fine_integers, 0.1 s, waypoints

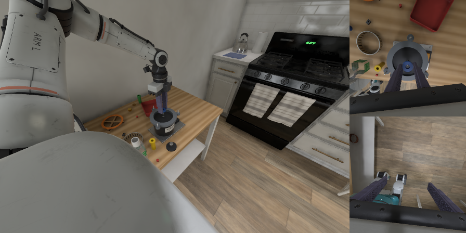R 313 -203 355, 0 0 -100, 0 -100 0, 128. L 438 457 169, 1 1 -100, 97 26 1, 32. Base. Head 45 42. Camera 129 59 562, 53 52 -67, 71 -71 0
31252,-20316,35522,-31411,0,-2,12800,43760,45694,16915,19087,24927,130,3244,0,0,0,7828,7321

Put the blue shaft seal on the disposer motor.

31228,-20315,35532,-31409,0,0,12800,43760,45694,16015,19068,24978,65,2281,-24,-3,1,7822,7323
